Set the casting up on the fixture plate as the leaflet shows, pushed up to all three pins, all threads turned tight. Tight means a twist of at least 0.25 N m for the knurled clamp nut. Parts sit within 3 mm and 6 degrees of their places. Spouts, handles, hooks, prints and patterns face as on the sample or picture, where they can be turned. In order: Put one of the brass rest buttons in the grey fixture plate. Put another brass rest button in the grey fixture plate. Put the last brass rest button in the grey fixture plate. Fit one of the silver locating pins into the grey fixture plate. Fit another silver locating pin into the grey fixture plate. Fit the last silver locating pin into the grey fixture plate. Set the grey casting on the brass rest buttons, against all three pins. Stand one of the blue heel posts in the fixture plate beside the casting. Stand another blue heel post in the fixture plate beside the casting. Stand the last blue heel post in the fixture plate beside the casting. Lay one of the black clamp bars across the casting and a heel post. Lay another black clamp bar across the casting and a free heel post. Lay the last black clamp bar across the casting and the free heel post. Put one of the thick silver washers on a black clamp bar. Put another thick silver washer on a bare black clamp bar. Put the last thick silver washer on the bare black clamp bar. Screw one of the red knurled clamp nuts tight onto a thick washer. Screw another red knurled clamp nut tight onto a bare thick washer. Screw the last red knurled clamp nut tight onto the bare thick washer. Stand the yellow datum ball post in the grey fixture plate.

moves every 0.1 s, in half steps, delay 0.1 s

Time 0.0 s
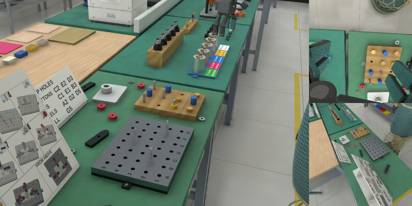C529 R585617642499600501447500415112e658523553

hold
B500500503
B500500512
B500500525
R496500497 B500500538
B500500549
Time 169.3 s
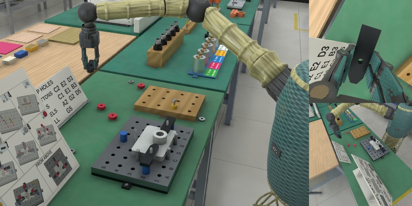C529 R438655629500600500600500501033e557595651

R534490439500478500500
R534494437500476500500e509498507
R537498431500474500500e511502510
R545500420498470500500
R551500407498466498500
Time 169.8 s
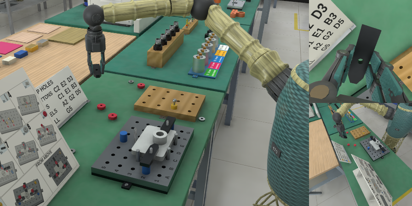C529 R447654612499600501597500524033e560594654

R554500399500462498500
R555502397500462500500e501492496
R554504399498462500500e497498495
R556504402498462500500e493494491
R554504399498462498500e488488484
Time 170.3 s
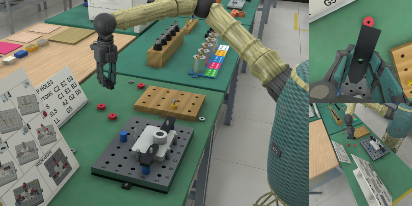C529 R461655586499600500583500555033e561591653

R555502397498462498500e485486479
R554504399500462500500e484486475
R554508403500464500500e480486473
R551510407498464500500
R547510410498466498500
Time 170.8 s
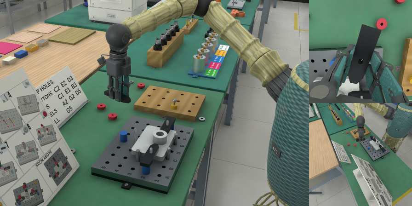C529 R476657559499600501559500581033e557587647

R543512418498470498500
R538514425498476500500e476494470
R534518437500482500500e476498472
R529522446500488500500
R521522457498492500500
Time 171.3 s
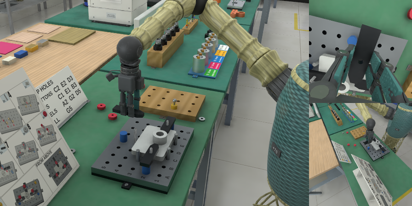C529 R487661539500600501537499593033e551584638

R517522466
R512524478
R506524487500500500500
R503514492
hold
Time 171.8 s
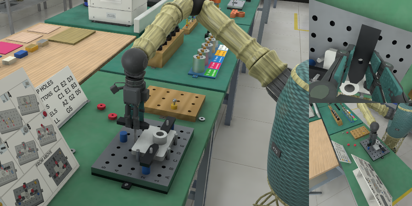C529 R491668530500600500533500594033e547584633

R502496500
hold
hold
R500498500
hold
R500498502
